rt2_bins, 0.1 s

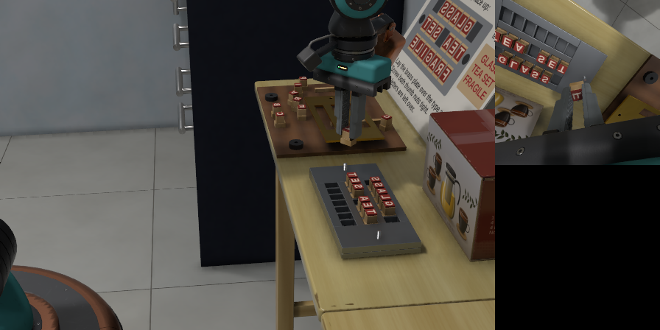R 683 85 103, 0 1 -100, -79 61 0, 14. Camera 613 -1014 606, -7 88 -46, 100 7 -2

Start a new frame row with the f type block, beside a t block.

0 128 108 127 129 129 158 255
